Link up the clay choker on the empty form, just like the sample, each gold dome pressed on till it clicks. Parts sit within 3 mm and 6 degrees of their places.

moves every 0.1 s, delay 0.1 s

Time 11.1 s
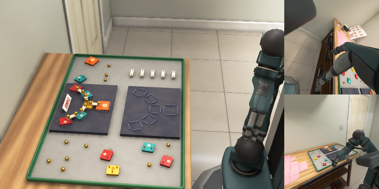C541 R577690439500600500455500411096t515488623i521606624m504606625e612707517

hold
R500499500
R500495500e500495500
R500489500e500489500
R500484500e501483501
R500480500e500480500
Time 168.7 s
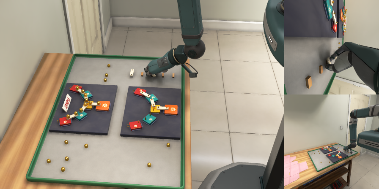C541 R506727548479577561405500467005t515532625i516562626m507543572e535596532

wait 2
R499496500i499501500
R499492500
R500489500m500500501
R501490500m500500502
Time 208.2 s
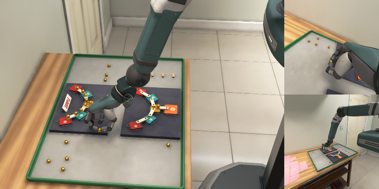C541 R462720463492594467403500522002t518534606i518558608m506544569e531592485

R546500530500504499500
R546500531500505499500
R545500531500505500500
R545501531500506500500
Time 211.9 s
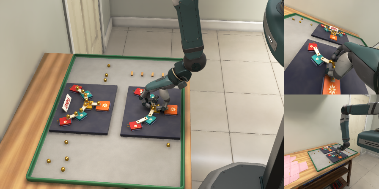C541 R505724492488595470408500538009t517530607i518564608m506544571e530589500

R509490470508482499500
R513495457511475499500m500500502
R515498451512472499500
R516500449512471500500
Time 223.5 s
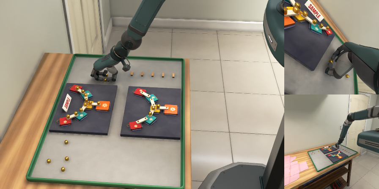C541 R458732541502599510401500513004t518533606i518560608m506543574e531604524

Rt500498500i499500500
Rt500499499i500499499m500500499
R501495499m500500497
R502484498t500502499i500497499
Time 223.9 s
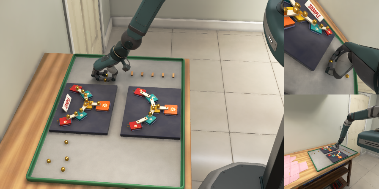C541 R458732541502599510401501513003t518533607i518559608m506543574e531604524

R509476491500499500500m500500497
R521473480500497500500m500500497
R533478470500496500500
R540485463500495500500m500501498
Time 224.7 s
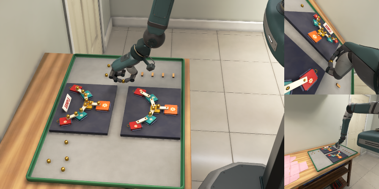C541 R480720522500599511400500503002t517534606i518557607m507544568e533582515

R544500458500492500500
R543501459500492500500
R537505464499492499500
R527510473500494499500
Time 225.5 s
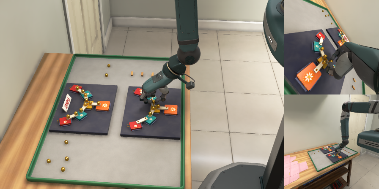C541 R505723499498599511401500486002t517534606i518557607m507544568e532582501

hold
R500500500
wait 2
R500503500
R500506500
R500506500500500499500
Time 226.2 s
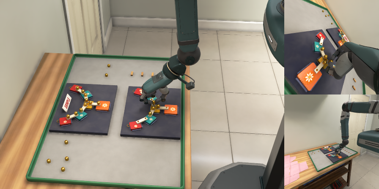C541 R505723498498599510401500486002t517534606i518557607m507544568e532583501

R500503500
R500501500
hold
hold
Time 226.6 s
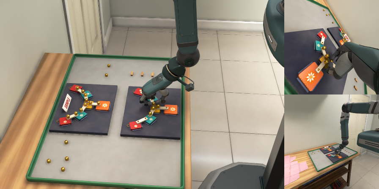C541 R505725498499599510401501486002t517534606i518557607m507544568e531584501

Rt500501500
Rt500499500i500499500
Rt500498500i500502500
Rt500496500i499505500
Rt500496501
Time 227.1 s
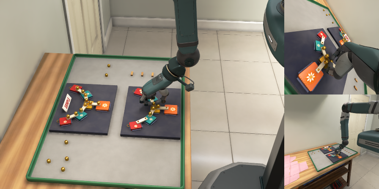C541 R505725498499599510401501486003t517533606i518558608m507544568e531584501

Rt500498500i499504500m500500501
Rm500500502
Rm500499504
R498496502500501500500i500501500m500500504
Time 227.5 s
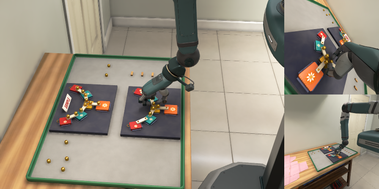C541 R505725498499599510401501486009t517530606i518563608m507544570e531584501

R496488505499502500500m500500504
R488486514499505500500
R477490528498509500500
R467496540498512500500
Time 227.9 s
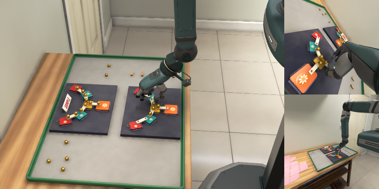C541 R502721502500600509400501491009t517530606i518564608m507544574e532581503

R462499547498514500500
R462500549497514500500
R461499549498513501500
R461499548498512501500
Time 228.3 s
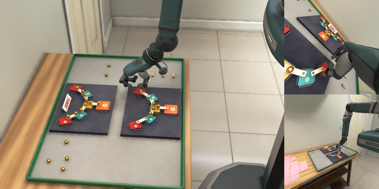C541 R487721520501600505401501510009t517530606i518564608m507544574e533581514

R461500549498511501500
R462501549498511501500
R462503549498510501500
R467508542498509501500
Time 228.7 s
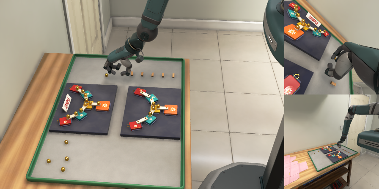C541 R470721539501600502403501525009t517530606i518564608m507544574e534587523

R475517531498507501500
R486518519499504501500
R494510508
hold
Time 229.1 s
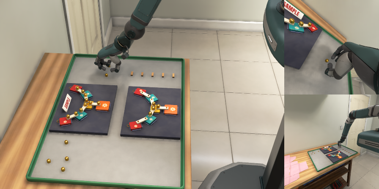C541 R461727550501600499406501534009t517530606i518564608m507544574e533599529

hold
hold
hold
hold
hold
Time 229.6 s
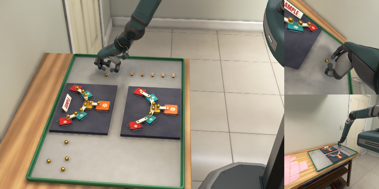C541 R461727551500600500406500533009t517530606i518564608m507544574e533599529

R496505498500499500500
R493510496
R494513496500499500500
R498512498
R500507499
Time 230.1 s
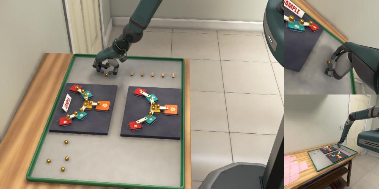C541 R459730550501600500405501533009t517530606i518564608m507544574e533603528

R500503500
hold
hold
Rt500505500i500495500
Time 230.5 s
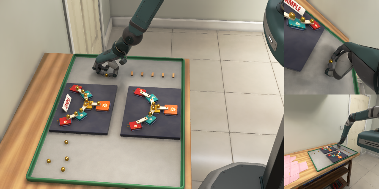C541 R459732549500600500405500532009t517530606i518564607m507544574e533605528

hold
hold
Ri500495500
hold
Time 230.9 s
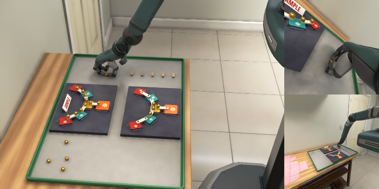C541 R459732549500600500405500532003t517534606i518560608m507544574e533605528

Rt500497500i500499500
R501498500t500499499i500500499m500500498
R501489498m500500497
R502479494500499500500t500502499i500497499m500500497
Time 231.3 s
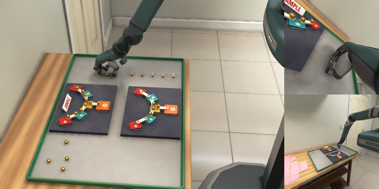C541 R459731549500600500405500532004t517533606i518558608m507544573e533605528

R509473479500496500500m500500497
R517475463500494500500m500500497
R522482451500492500500t500502500
R524490445500491500500
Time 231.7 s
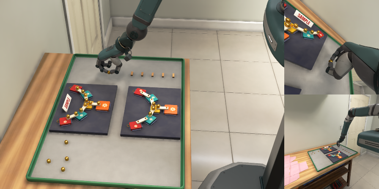C541 R464721539500600500404500527002t517534606i518557608m507544569e533593525

R524496443500490500500
R524499442500490499500
R525500441499490499500
R525501441499489500500
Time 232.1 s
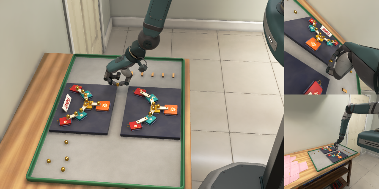C541 R474720517500600501401500513002t517534606i518557608m507544569e532585514

R525500441500488500500
R525500441500488500500
R524500442499488499500
R523502444499488499500
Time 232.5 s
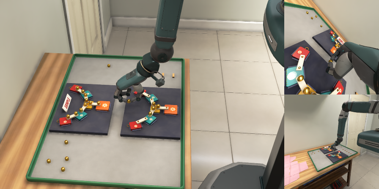C541 R484720493500600500400500497002t517534606i518557608m507544569e532581500

R518507456500490500500
R513512470500493500500
R506509484
R502504493
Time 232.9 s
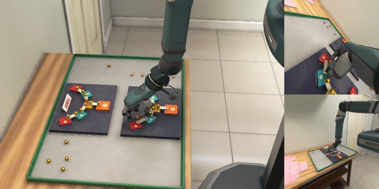C541 R491723478500600501401500484002t517534606i518557608m507544569e533583489

hold
R501500499500500500500
hold
hold
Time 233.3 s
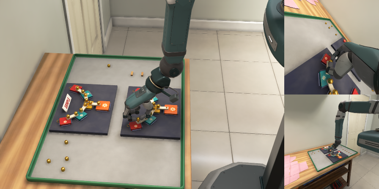C541 R491723477500600500401500484002t517534606i518557608m507544569e533584488

hold
R500502500
R500505500
R500505500
R500504501
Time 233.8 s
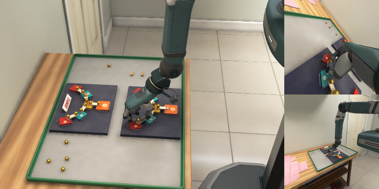C541 R491725477500600500401500484002t517534606i518557608m507544569e532584487

hold
hold
R500500500
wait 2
Rt500501500i500499500
Rt500499500i500501500
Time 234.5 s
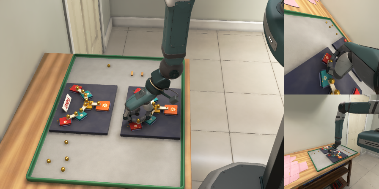C541 R491725477500600500401500484002t517534606i518557608m507544569e532585488

Rt500496500i500503500
Rt500495501i499505499
Rt500496500
Rt500499500i499504500m500500502
Rm500500504
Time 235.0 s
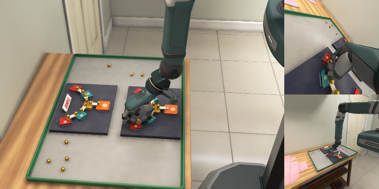C541 R491725477500600500401500484009t517529607i518562607m507544569e532585488

R499499501m500500504
R498492504m500500503
R496485510501501501500
R492487527502504501500m499500502
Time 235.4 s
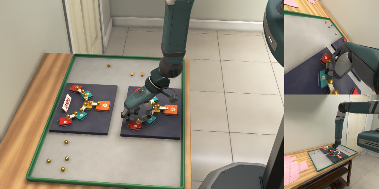C541 R491723478500600501401500484009t517529606i518564608m507544573e532584488

R486493544503506501500
R481498555503508500500
R480499558504508500500
R480500560504507501500
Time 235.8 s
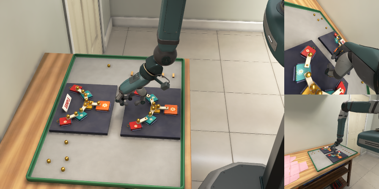C541 R485721496499600504400500493009t517529606i518564608m506543574e532582498

R481500561504507501500
R481500561504507500500
R480500561504506500500
R480500561505505500500
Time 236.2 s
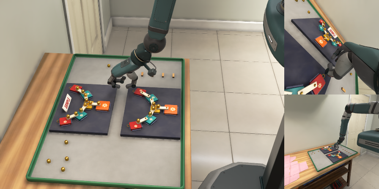C541 R477721520500600510400500503009t517529606i518564608m506543574e532584512

R481500561505505500500
R481499561504505500500
R481499560504505500500
R481502560504504500500
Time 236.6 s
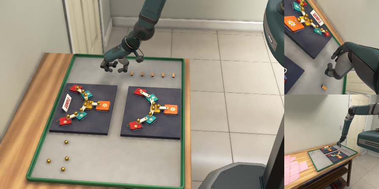C541 R468720544501599515400500510009t517529606i518564608m506543574e534588524

R481505558504503499500
R485513546504502499500
R491518532
R496514516502500500500
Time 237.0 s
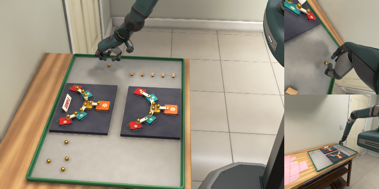C541 R461724565503598520401501514009t517529606i518564608m506543574e535598534

R499506506
hold
hold
hold
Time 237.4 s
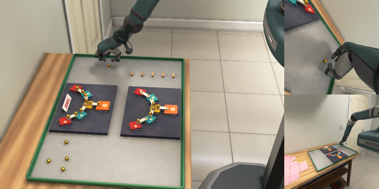C541 R461727568503598521401500513009t517529606i518564608m506543574e536603535

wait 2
R499505496500499501500
R499510493
R499513494
R499511498
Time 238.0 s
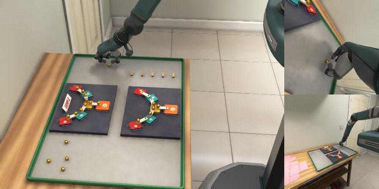C541 R461729566502598521401500513009t517529606i518564608m506543574e535606535

R500507500
hold
R500500500
hold
Rt501505500i501495500
hold
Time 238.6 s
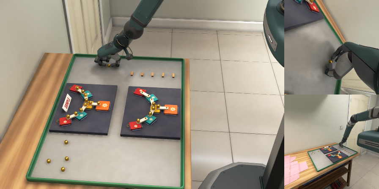C541 R460732566502598521401500513009t517529606i518564608m506543574e535608534

hold
Rt500502500i500495500
Ri500495500
Rt500497500i500499500
